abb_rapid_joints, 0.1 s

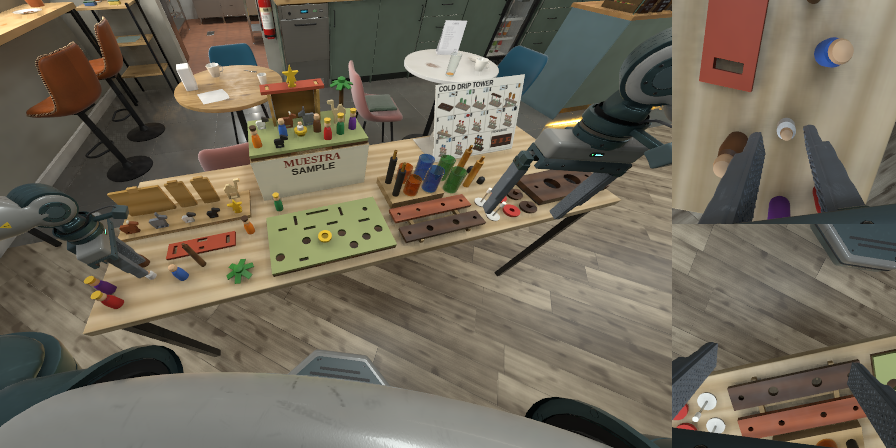R joints 91 65 -74 122 100 -104 59, 479 -351 281, 0 0 -100, 0 100 0, 128. L joints 64 98 -87 117 -97 68 -28, 351 591 61, 0 0 -100, -74 -67 0, 39. Torso joints 662. Base. Camera 127 9 639, 60 7 -80, 11 -99 0
T_ROB_R: MoveAbsJ [91.4,64.7,-73.8,122.2,100.0,-104.4,58.9], vmax, fine, tool0;
T_ROB_R: g_MoveTo 128.0;
T_ROB_L: MoveAbsJ [64.3,98.1,-87.3,116.7,-97.4,67.9,-27.8], vmax, fine, tool0;
T_ROB_L: g_MoveTo 39.1;
Set_torso [661.6];
Set_base [0.0,0.0,0.0];

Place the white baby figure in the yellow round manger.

T_ROB_L: MoveAbsJ [61.8,96.8,-89.9,115.9,-100.3,63.3,-26.4], vmax, fine, tool0;
